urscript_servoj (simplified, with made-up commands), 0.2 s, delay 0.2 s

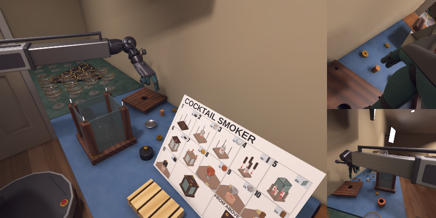R joints 31 89 303 -35 -73 68, 732 -512 991, -1 -1 -100, -5 -100 1, 93, tips 15 -7 122, 24 101 120, 6 102 123, -9 31 79, -18 32 70. Torso joints 706. Base. Camera 71 -1134 1457, 64 52 -56, 61 -79 -2
servoj([0.5335, 1.5514, 0.303, -0.6022, -1.2730, 1.1875])
rq_move(0)
set_thumb([0.015, -0.007, 0.122])
set_index([0.024, 0.101, 0.120])
set_middle([0.006, 0.102, 0.123])
set_ring([-0.009, 0.031, 0.079])
set_little([-0.018, 0.032, 0.070])
set_torso([0.706])
set_base([0.000, 0.000, 0.0000])

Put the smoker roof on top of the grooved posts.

servoj([0.5251, 1.4937, 0.311, -0.6125, -1.2264, 1.2314])
set_thumb([0.015, -0.006, 0.122])
set_index([0.024, 0.101, 0.121])
set_ring([-0.009, 0.031, 0.078])
set_little([-0.018, 0.032, 0.071])
set_base([0.000, 0.000, 0.0001])
